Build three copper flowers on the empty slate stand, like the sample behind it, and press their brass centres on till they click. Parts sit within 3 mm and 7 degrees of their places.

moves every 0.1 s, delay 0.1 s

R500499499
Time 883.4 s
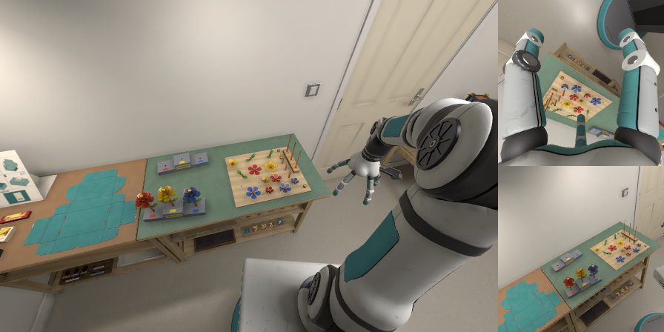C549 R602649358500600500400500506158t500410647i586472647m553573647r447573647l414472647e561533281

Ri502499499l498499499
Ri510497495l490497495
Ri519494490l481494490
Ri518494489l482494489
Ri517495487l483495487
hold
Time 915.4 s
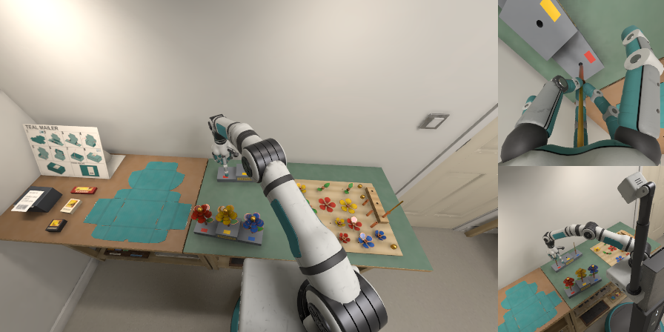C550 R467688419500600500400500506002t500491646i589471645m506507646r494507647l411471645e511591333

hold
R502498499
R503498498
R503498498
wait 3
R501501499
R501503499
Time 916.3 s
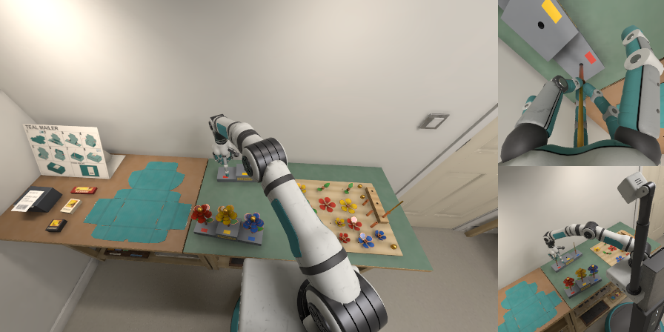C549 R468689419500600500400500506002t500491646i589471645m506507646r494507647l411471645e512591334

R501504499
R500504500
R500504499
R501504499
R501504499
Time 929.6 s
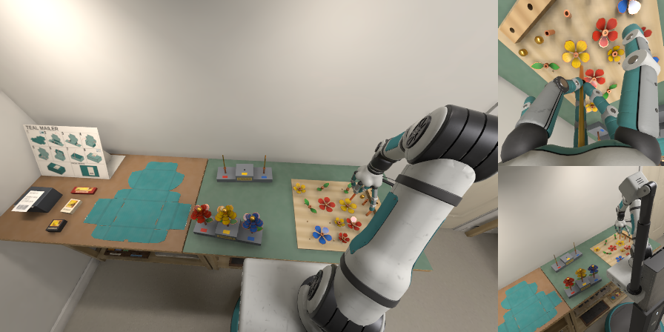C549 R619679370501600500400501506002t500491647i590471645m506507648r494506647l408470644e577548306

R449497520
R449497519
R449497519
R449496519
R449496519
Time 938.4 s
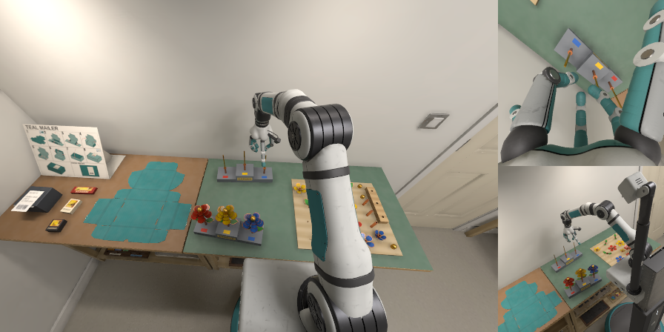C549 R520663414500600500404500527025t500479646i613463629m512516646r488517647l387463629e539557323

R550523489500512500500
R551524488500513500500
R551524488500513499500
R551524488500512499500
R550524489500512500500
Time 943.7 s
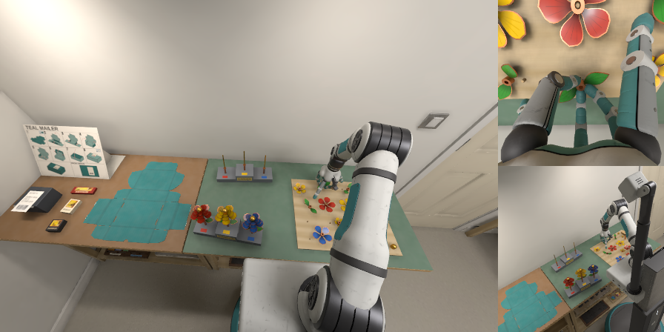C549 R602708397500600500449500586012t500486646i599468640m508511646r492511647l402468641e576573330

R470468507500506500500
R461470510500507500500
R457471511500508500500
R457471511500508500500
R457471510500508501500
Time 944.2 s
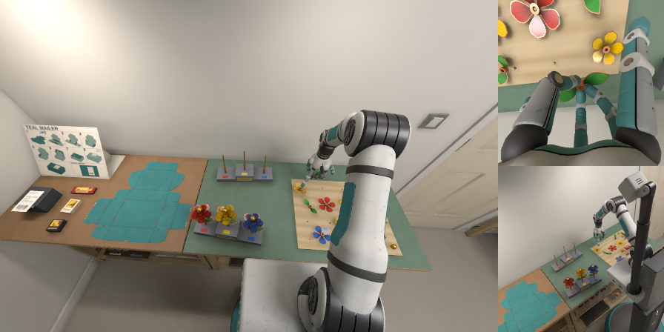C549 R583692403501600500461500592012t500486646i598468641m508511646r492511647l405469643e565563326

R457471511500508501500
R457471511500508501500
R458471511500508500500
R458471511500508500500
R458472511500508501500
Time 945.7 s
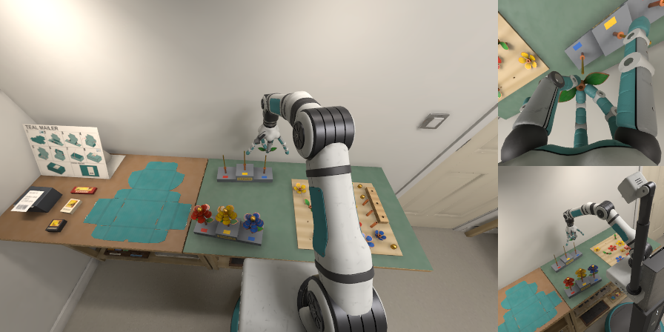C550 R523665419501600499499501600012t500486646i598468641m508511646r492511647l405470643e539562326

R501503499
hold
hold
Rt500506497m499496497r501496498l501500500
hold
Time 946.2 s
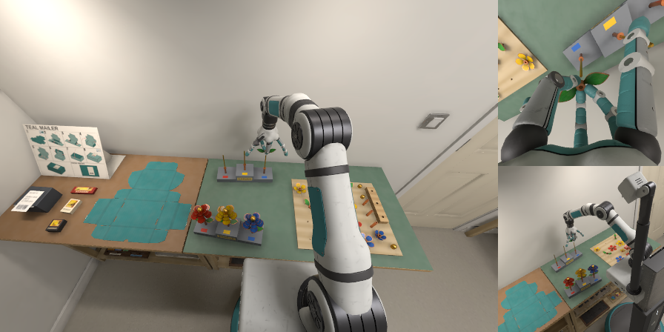C549 R523666419500600500499500600012t500486646i598468641m508511646r492511647l406470643e538562327

hold
R502499498
hold
hold
hold
R501503499
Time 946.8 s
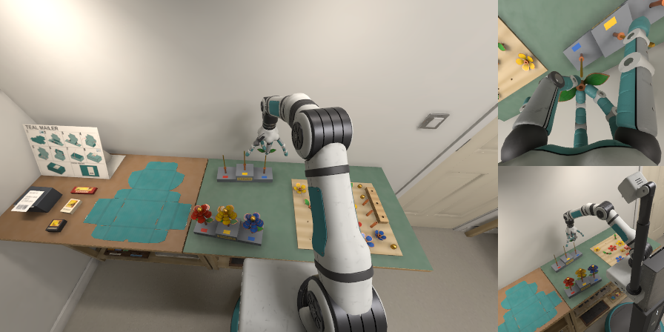C549 R523666419500600500499500600012t500486646i598468641m508511646r491511647l406470643e538562327

R501508499
R501511499
R501512499
R501511498
R501510498
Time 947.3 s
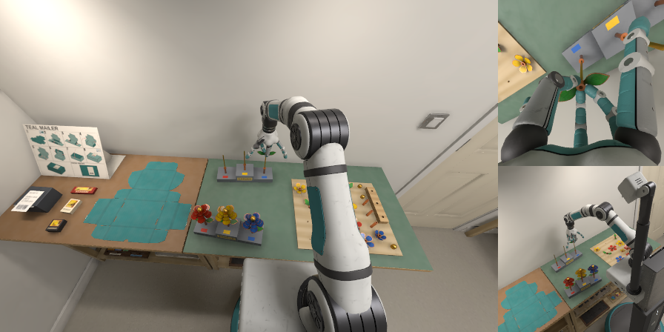C550 R523672419500600500499500600012t500486646i598468641m508511646r491511647l406470643e538565328

R501511499
R501515499
R501523499
R501531499
R501534499m498497499r502496498
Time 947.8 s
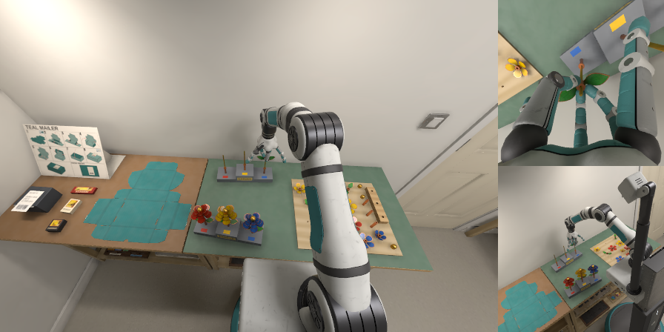C549 R523684419500600499499501600012t500486646i598468641m508511646r491511647l406470643e538570332

R501532499
R501526498
R501521498
R501513499
R501507499
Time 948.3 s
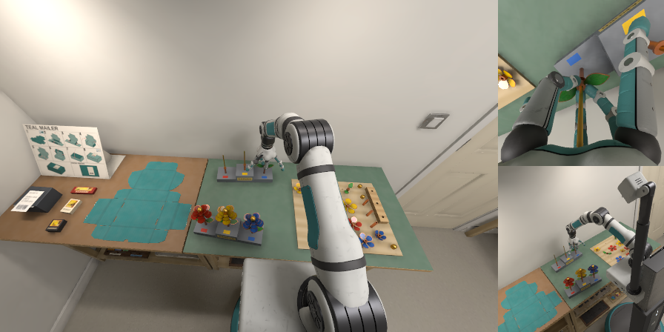C550 R523697419500600500499500600012t500486646i598468641m508512646r491511647l406470643e537577336

R501502499
hold
hold
Rt500504498i503499498m499497499r502497499
Rt500501499i501500499m500499499r501499499
Rt500499500i500500501m500501500r500500499
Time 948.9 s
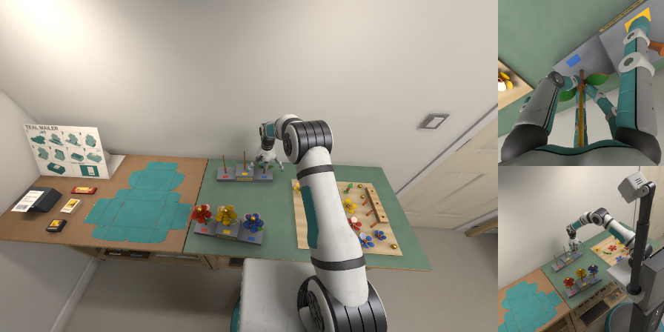C550 R523698419500600500499500600013t500486646i599468641m508512647r491511647l406470643e537577336

Rr499500500
Rt500499500m501501500r499501500
Ri500499500m501501500r499501500
Rt500497500i502499499m502503500r498503500l499500499
Rt500497500i503499498m502503500r498504500l495499498
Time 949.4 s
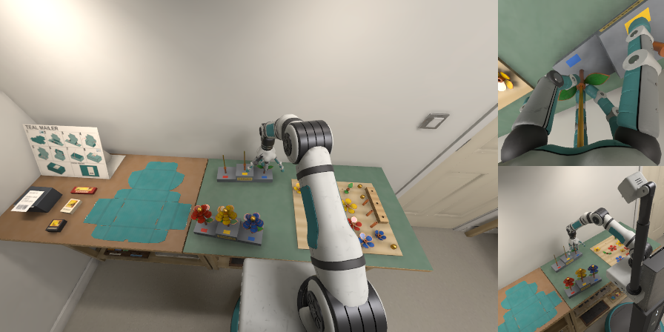C550 R523698419500600500499500600016t500484646i598468641m509514646r490513647l406470643e537577336

Rt500497500i508498494m502502500r498503500l488496493
Ri509497493l486495491
Rt500499500i507498494l489496491
Ri504499497l493498494
Ri506498495l495499496
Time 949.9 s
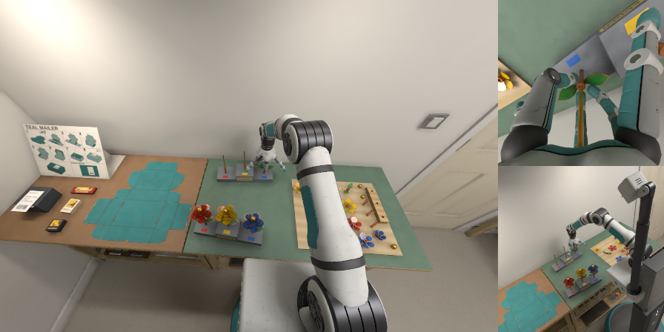C550 R523698419500600500499500600023t500481646i606466636m511516646r488516647l392465633e537577336

Ri506498494l497499497
hold
R501498499t500499500i503499497m501501500r500501500
R501492499i502499498
R501482499t500499500
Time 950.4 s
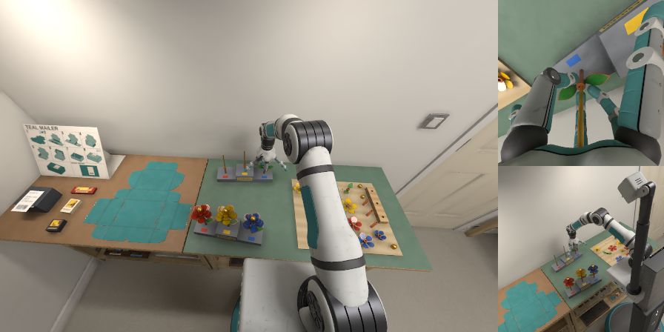C550 R523697419500600500499500600025t500480646i609465633m512517646r488517647l388464629e537576336

R501467499i504499496
R501455499
R501448498
R502448498i502499498
R507455493500503500500
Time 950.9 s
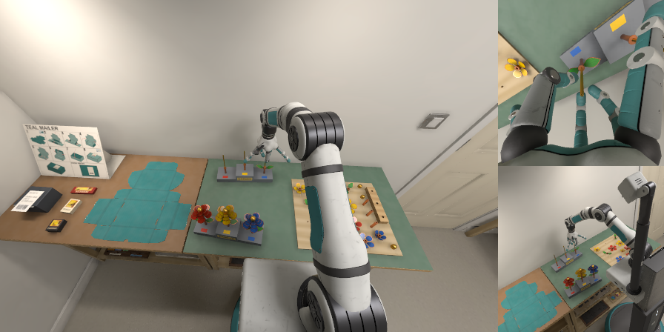C549 R523674419500600500499500600025t500479646i609465632m512517646r488517647l388464629e538565329

R514465487500507500500
R521480481500511500500i504499496
R526495476500514500500
R531511473500516500500
R533522470499518500500i502499498
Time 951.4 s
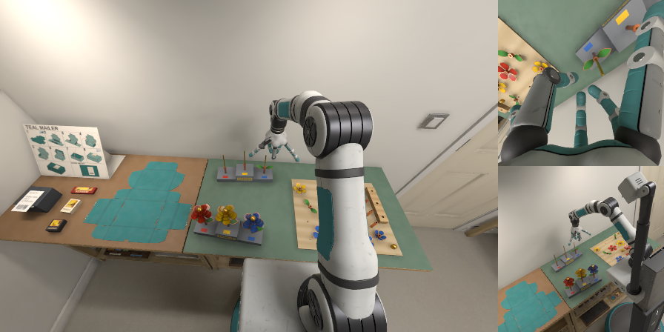C549 R537669407500600500524500597025t500479646i610465632m512517646r488517647l388464629e544554320

R534527469499519500500
R534527469500518500500
R534526469500518500500i504499496
R534526469500518500500
R534527469500518500500
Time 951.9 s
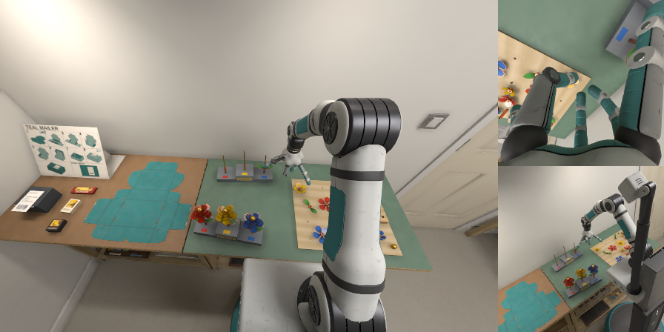C549 R553682393500600500552500585025t500479646i610464632m512517646r488517647l388464629e551551317

R534527469500518500500
R534526469500518500500
R534526469500518500500
R534527469500518499500
R533527470500518499500
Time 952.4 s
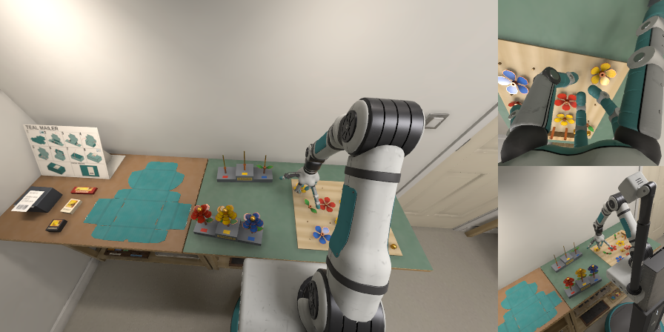C549 R571697376500600500578500562025t500479646i610465632m512517646r488517647l388464629e560552317

R529525474500515500500
R523524480500512500500
R513519487500507499500
R505513494500503499500
R501506498
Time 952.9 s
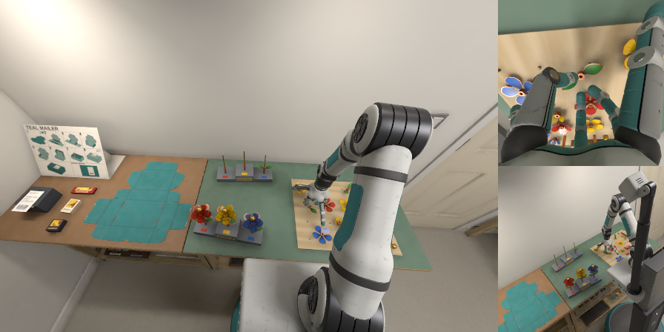C549 R580709368500600500588500547025t500479646i610465632m512517646r488517647l388464629e567557320

R501502499
hold
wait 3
R499499500
hold
hold
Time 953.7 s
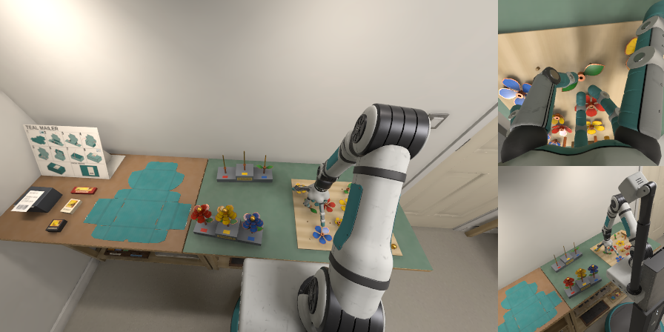C549 R580710368500600500588500547025t500479646i610465632m512517646r488517647l388464629e567557321

hold
R500503499
R499508499
R499512499500501500500
R500513499
R500511499
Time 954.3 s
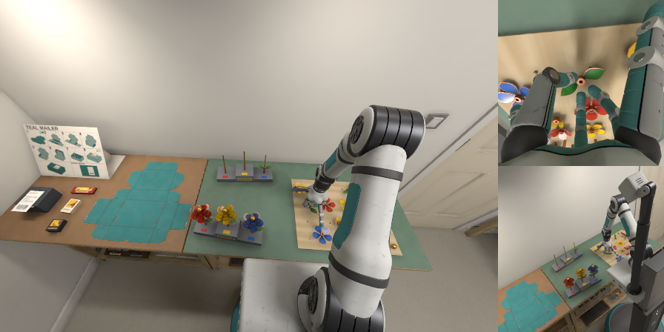C549 R580714368500600500589500546025t500479646i610465632m512517646r488517647l388464629e568560324

R501506499
hold
R500500499
hold
hold
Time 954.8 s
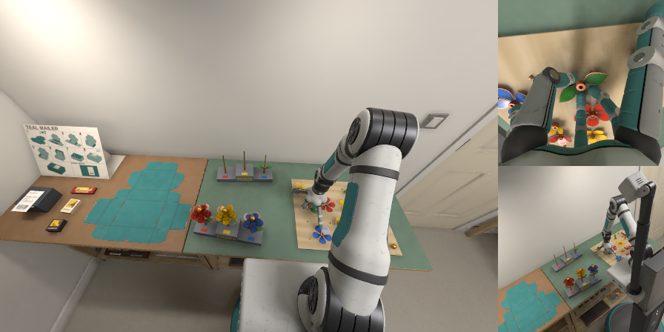C549 R580716368500600500589500546025t500479646i610465632m512517646r488517647l388464629e568562325

Rt500501500i503499497m499499500r501498500
Rt500505500m498496500r503496500
R501499499r503496500
Rt500505500m497496500r503495500
Rt500505500m497496500r503496500
Rt500501499m499499499r501499499
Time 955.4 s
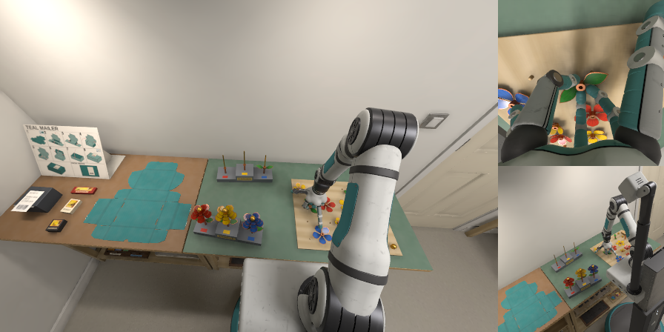C549 R580716368500600500589500546015t500485647i610464632m509513647r491512647l388464629e568562325

Rt500503498i502499498m498498498r502497497l502501502
Rt500505497i498500502m498497498r503495497l505501504
Ri496501503l506502505
Ri495502504r502496498l506502505
Ri495502504l506502505
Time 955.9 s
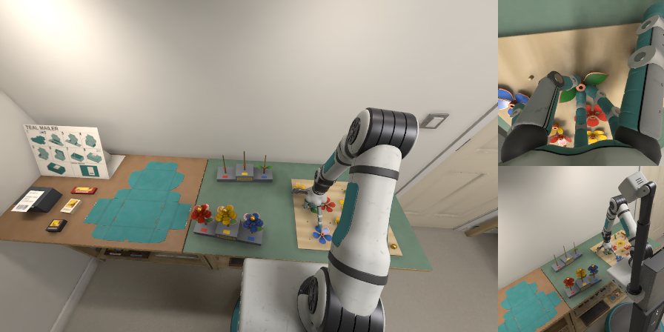C549 R580716368500600500589500546012t500486646i606465635m508512646r492512647l393465633e568562325

Ri494502505l506502504
Rl506502504
R500498499i497501502l506502504
R500490499i501500499l505502503
R499481500l505502503
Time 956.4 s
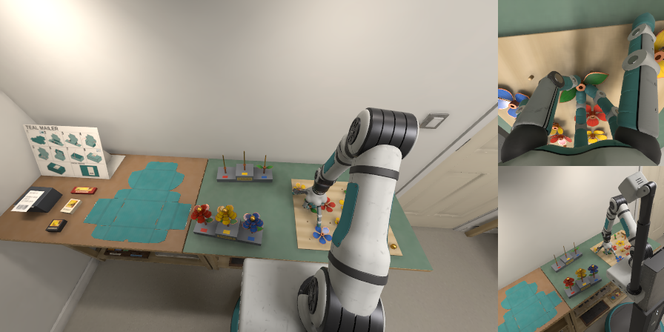C549 R580716368500600500589500546012t500486646i600468640m508512646r492511646l401468640e568561324

R493472502500498500500i499500500l504501503
R483467506500495501500i497501502l503501502
R470469513500491501500i496501503
R459475519500489500500i496501502
R453477522500488500500i498501501
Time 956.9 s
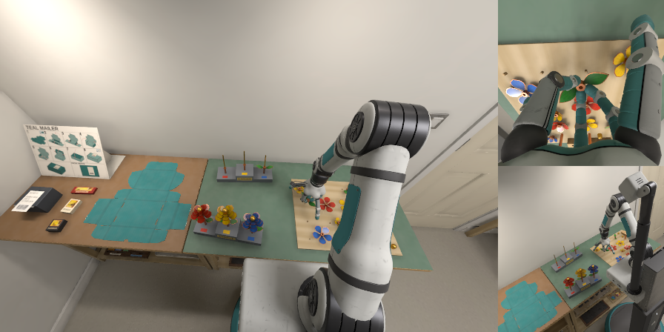C549 R570701372500600500584500554012t500486646i598468641m508512646r492511646l406470643e559552318

R452477521500487500500
R453477520500487500500i498501501
R453478520500487501500
R453478522500487501500
R454477522500487501500
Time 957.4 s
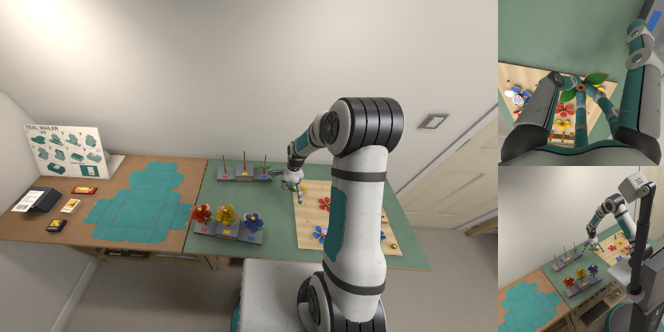C549 R544689384500600500569500573012t500486646i595469642m508512646r492511646l407470643e546550316

R454477521500487501500
R454477520500487501500
R453478520500487500500
R453478521501487500500
R454477521501487501500
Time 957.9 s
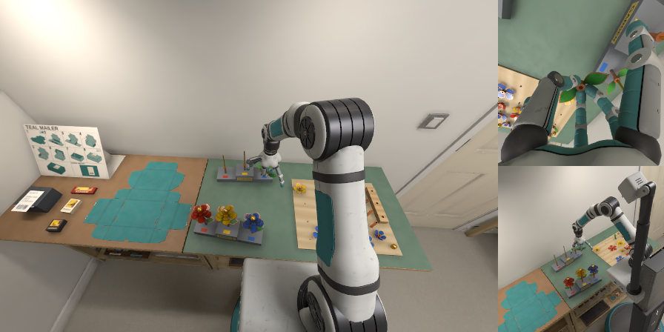C549 R518677396501600500549500587012t500486646i594470643m508512646r492511646l407470643e535553317

R454477521500487501500
R454478521500487501500
R453479521500487501500
R453479521500487500500
R453479521500487500500
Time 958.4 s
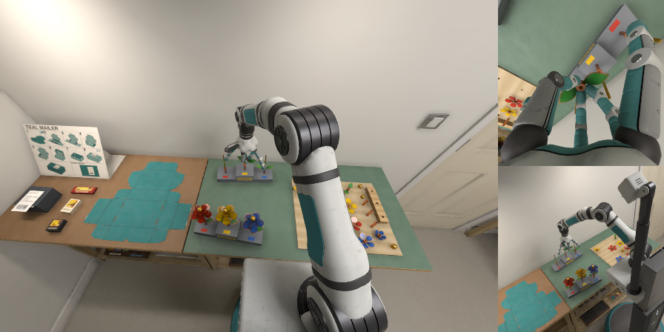C549 R493666408500600500526500597012t500486646i594470643m508512646r492511646l407470643e525561322

R455481520501488501500
R458486519501488501500
R465499515500490501500
R473512512500492500500
R485516507
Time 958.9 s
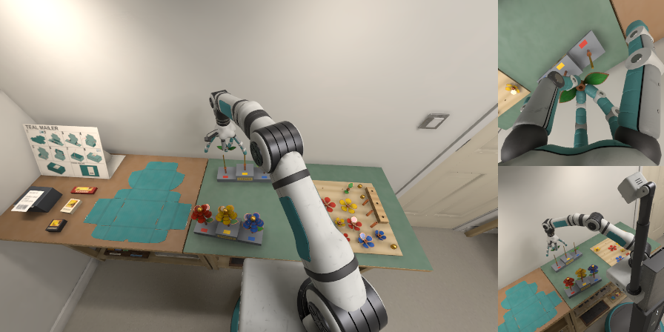C549 R470661418500600499505501600012t500486646i594470643m508512646r492511646l407470643e514578330

R494513502501498501500
R499506499
hold
hold
hold
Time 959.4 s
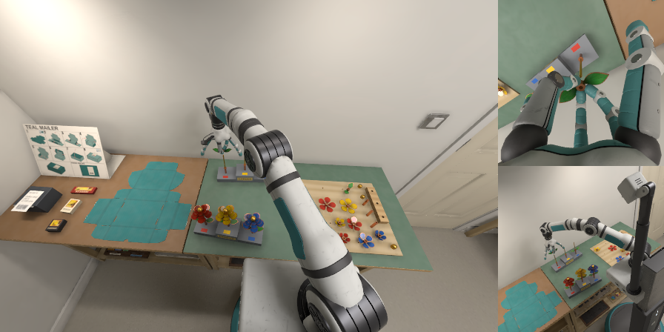C550 R467666419500600500502500600012t500486646i594470643m508512646r492511646l407470643e513581330

hold
hold
R503498498
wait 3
R500503499
R500508499t500505497i499500500m499498499r501495498
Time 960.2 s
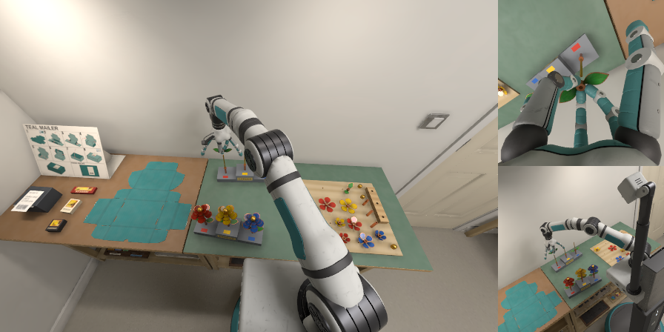C549 R467667420500600500502500600012t500486646i594470643m508512646r492511646l407470643e513581331

R501512498
R501512498
R501511498
R501510499
R501511499
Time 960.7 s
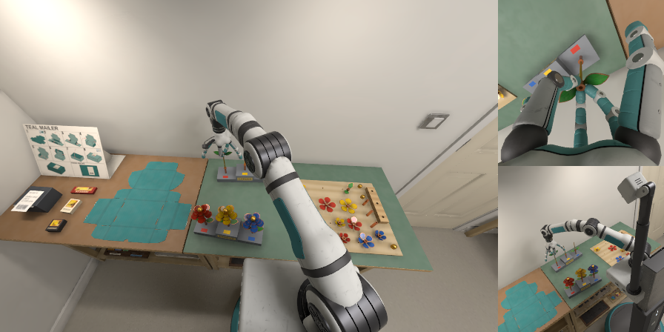C550 R467673419500600500502500600012t500486646i593470643m508512646r491511647l407470643e513584331

R501514499
R502523498
R502531498
R501534499
R501532499
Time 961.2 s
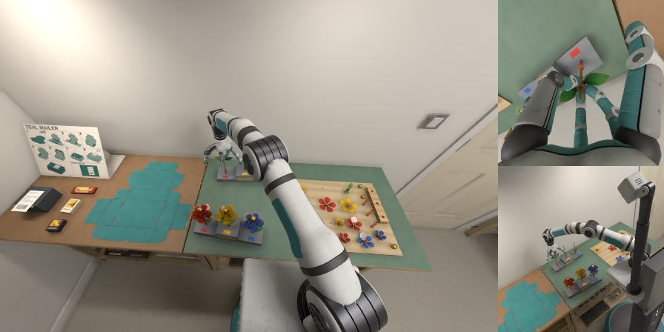C549 R467685419500600500502500600012t500486646i593470643m508512646r491511647l407470643e512590334

R501527499
R501520498
R501513499r503496498
R501507499
R501503499
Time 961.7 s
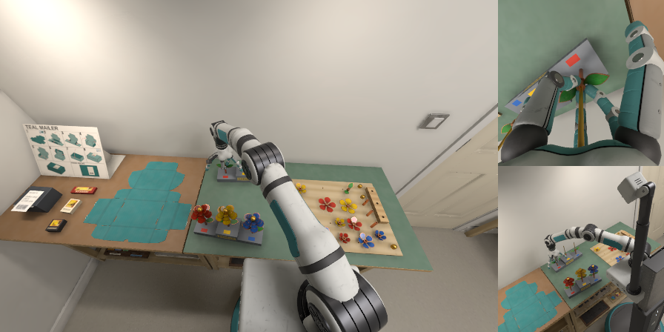C550 R467698419500600500502500600012t500486646i593470643m508512646r491511647l407470643e511597335

hold
hold
Rt500503499r502496498
Rt500501499m500499499r501499499
Rt500500499m500501500r500501500
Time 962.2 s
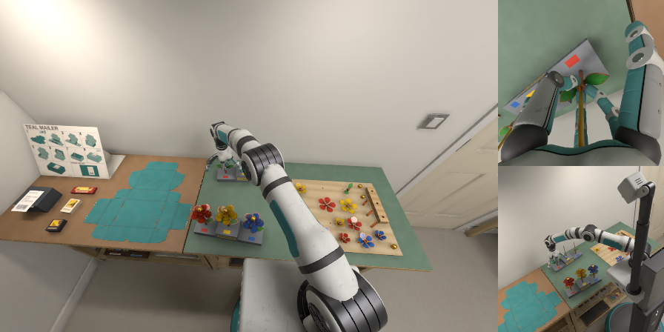C549 R467698420500600500502500600013t500486646i593470643m509512646r492512647l407470643e511597335

Rt500500499m500501500r499501500
Rt500499500m501501500
Rm501501500r499501500
Rt500497500m502503500r498502500
Rt500497500
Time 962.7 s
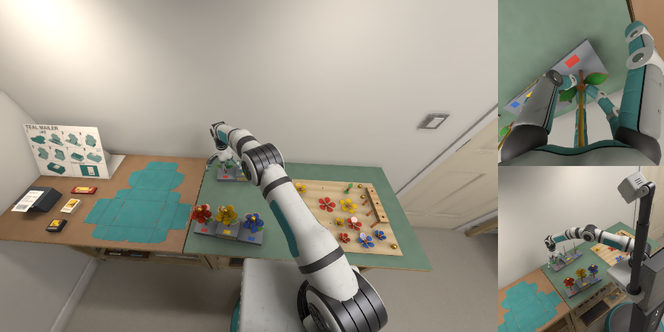C549 R467698420500600500502500600019t500483646i593470643m510514646r490514647l407470643e511597335

Ri509497494m502502500r498503499l491497494
Rt500498501i512496493r499502500l487496492
Ri511496493l488496492
Ri509497493l490497492
Ri508498493l493497494
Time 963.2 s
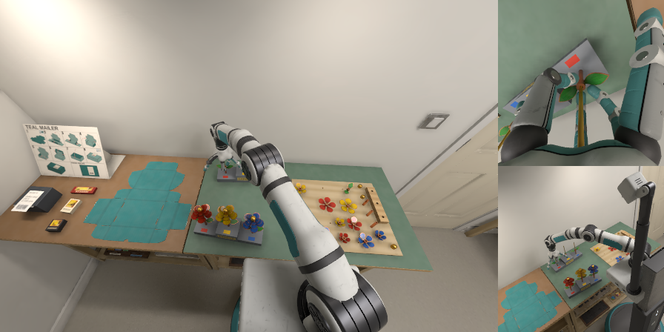C549 R467698420500600500502500600023t500481647i606465635m511516646r489516647l393465634e511597335

Ri506498495l494498495
Ri504499497
R501497498t500499500m501501501r499501500
R501491498
R501481499t500499500m501501500
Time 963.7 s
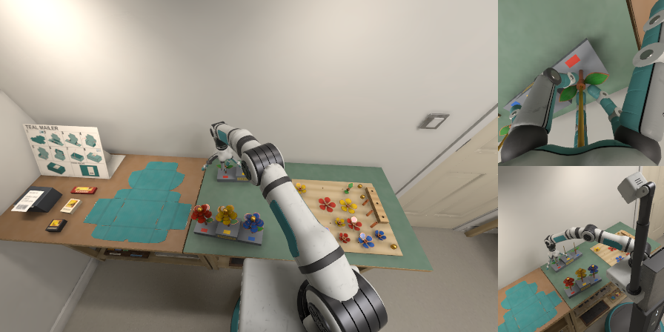C550 R467697419500600500502500600025t500480647i613464629m512516647r488517647l387463629e511596335

R501465499
R501453498
R501447498500501500500
R503447498
R512454498500504500500
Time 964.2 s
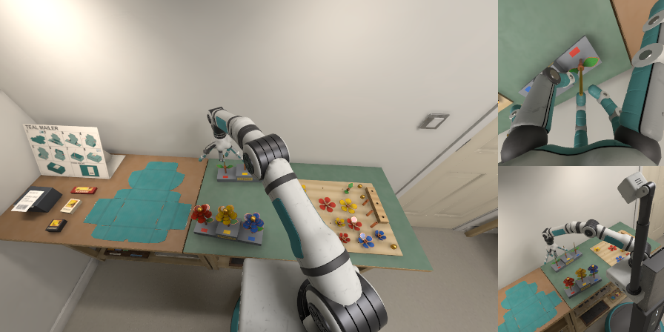C549 R467674419500600500503500600026t500479647i613464629m512517646r488517647l387463629e513583331

R523465496500508500500
R535478494499513500500
R544487492499516500500
R549493492500518500500
R550494491500519499500
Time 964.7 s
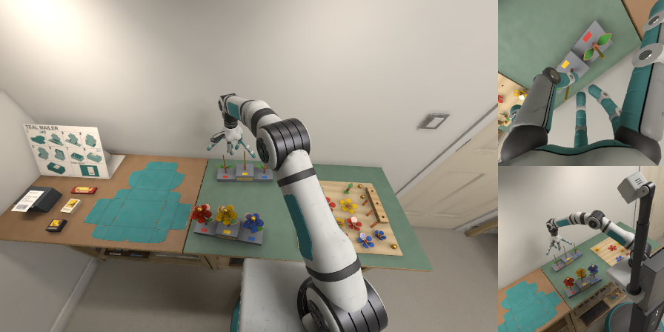C549 R486663417499600500527500596026t500479647i613464629m513517646r488517647l387463629e523567326

R550497491500519499500
R550500492500519500500
R550501492500518500500
R550502492500518500500
R550504491500519500500
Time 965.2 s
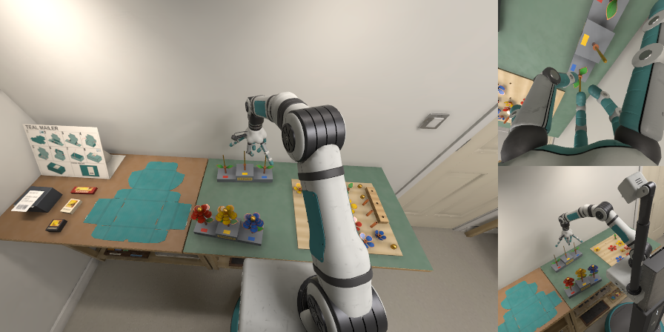C549 R513663413500600500559500581026t500479647i613464629m513517646r488517647l387463629e535558322

R550507491500519500500
R550511492500518499500
R550515492500518499500
R550516492500519500500
R550516492500519500500
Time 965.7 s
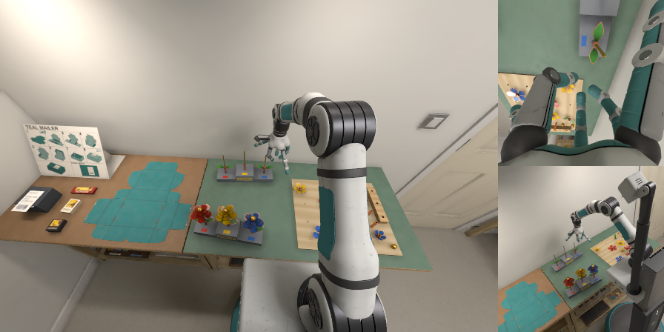C549 R539670409500600500583500555026t500479647i613464629m513517646r488517647l387463629e546555321

R550516492500519500500
R550516491500519500500
R550515491500518499500
R550515492500518499500
R550516492500519500500
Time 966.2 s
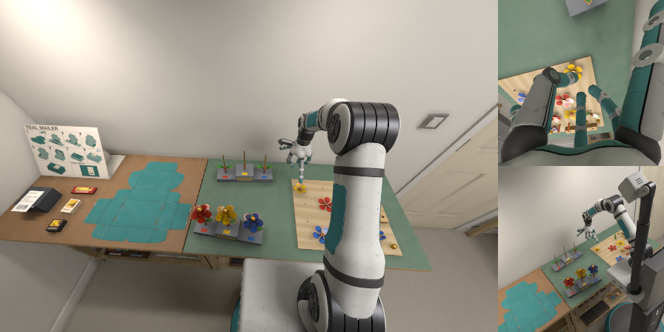C549 R566679405500600500597500523026t500479647i613464629m513517646r488517647l387463629e557557322

R550516492500519500500
R550516492500518500500
R550516492500518499500
R550516491500519499500
R549515492500519500500
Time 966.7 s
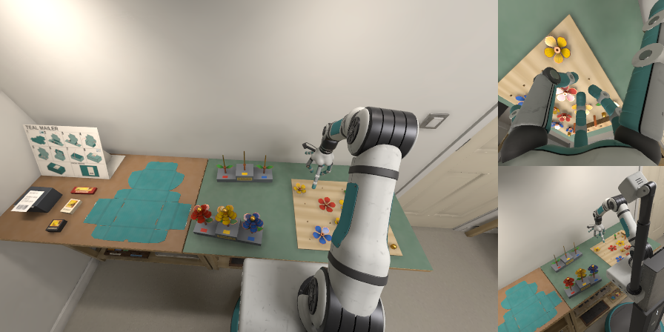C549 R596689401500600500599500484026t500479647i613464629m513517646r488517647l387463629e570562324

R549516492500519500500
R549516492500518499500
R549516491501518499500
R549516492501519499500
R549516492500519500500
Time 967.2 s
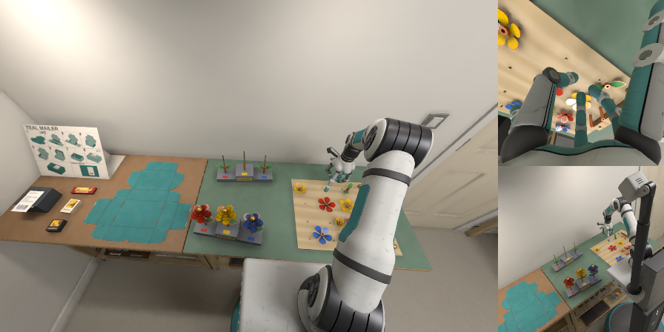C549 R622698397500600500587500451026t500479647i613464629m513517646r488517647l387463629e583571326

R547516492500518500500
R540518493500515499500
R531519495500511499500
R517517497500507499500
R506513498
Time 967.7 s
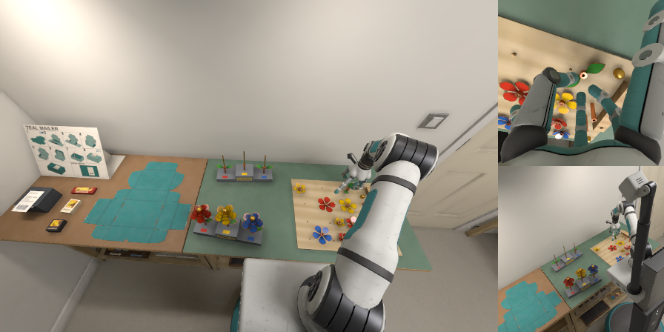C549 R638708395500600499574500433026t500479647i613464629m513517646r488517647l387463629e594583326

R501507499
R500501499501500500500
hold
hold
hold
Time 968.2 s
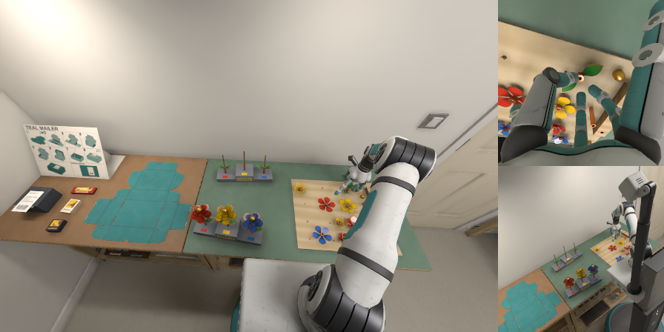C549 R639710394500600500574500433026t500479647i613464629m513517646r488517647l387463629e594585327

hold
R498499499
R498499500
R498499500
R499499499
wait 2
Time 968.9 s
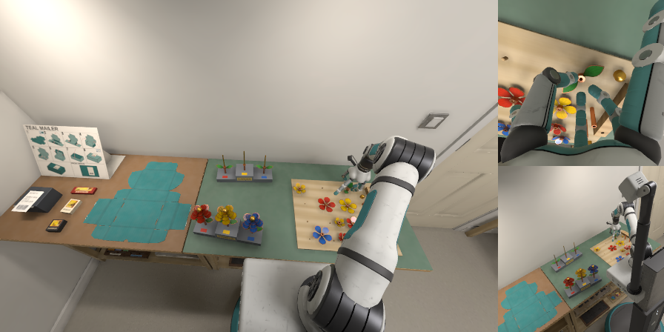C549 R638710395500600500574500433026t500479647i613464629m513517646r488517647l387463629e594584327

R499503499500499500500
R499507500
R499511500500499500500
R499513499
R499510499
R500506499
